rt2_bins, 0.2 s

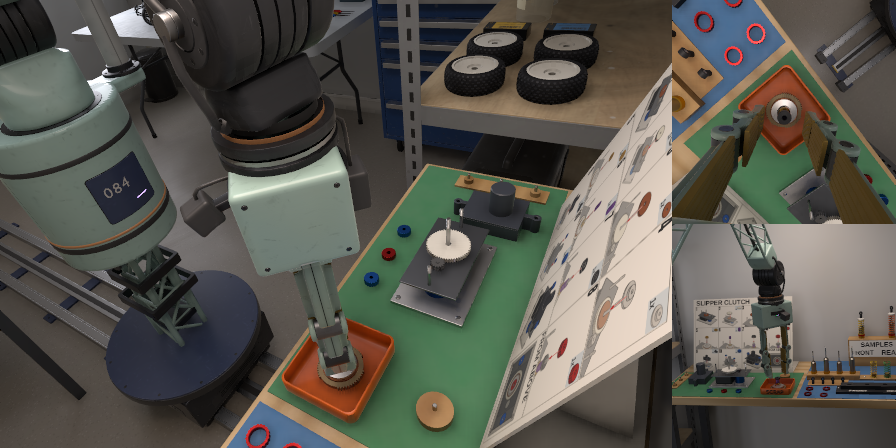R 795 -163 80, 0 0 -100, -68 74 0, 52. Camera 998 -371 475, -48 60 -65, 84 51 -15

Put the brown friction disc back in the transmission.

0 128 128 125 128 128 128 179
